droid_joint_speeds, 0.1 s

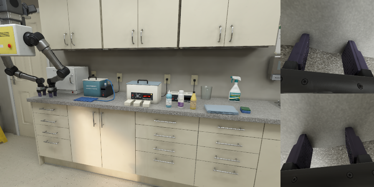R joints 26 23 -82 89 31 -73 -22, 316 -70 15, 0 0 -100, 100 5 0, 58. L joints 26 25 -82 91 31 -72 -16, 310 85 15, 0 -1 -100, -100 -5 0, 57. Torso joints 680. Base. Camera -1219 -1609 459, 94 28 -21, 28 -96 0

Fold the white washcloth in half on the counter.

[-0.01, 0.03, 0.02, 0.01, 0.04, 0.07, -0.04, 0.49, 0.00, 0.00, 0.00, 0.01, -0.01, 0.00, 0.01, 0.50, 0.000, 0.000, 0.000, 0.00]
